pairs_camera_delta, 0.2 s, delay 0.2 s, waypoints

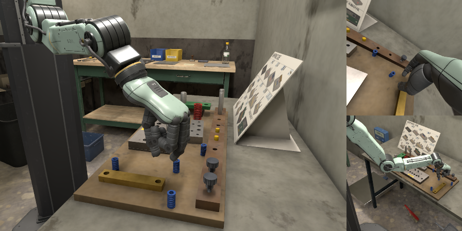R -18 79 496, -5 94 34, 92 18 -35, 10, tips 19 35 148, 21 77 150, 8 53 90, -13 48 79. Base. Camera 321, 2 -94 -33

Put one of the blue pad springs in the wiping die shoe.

position x=+8 y=+19 z=-42 rotation rx=+0.4 ry=-0.4 rz=+1.6 grip=-1 thumb thumb_x=+0 thumb_y=+0 thumb_z=+0 index index_x=+0 index_y=+0 index_z=+0 ring ring_x=+0 ring_y=+0 ring_z=+0 | base forward=+0 left=+0 turn_left=+0.0
